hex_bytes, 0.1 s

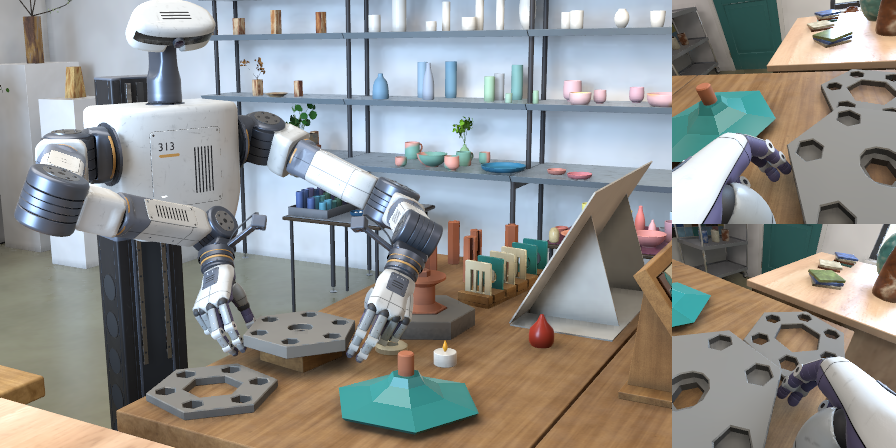R -166 517 1498, 44 88 -15, -31 0 -95, 60, tips 15 9 124, 24 84 126, 6 84 125, -10 40 66, -21 39 59. L 27 517 1463, -47 88 2, 4 0 100, 58, tips 15 -12 124, 24 -84 126, 6 -85 125, -10 -40 66, -21 -39 59. Base. Camera 547, 0 21 98, 100 2 0

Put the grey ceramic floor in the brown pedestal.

81A7FD80F8008008006018008008008008008008008008008008008008008008008198028108008008006457FF82C8018007EA80080080080080180380F801806810800800800
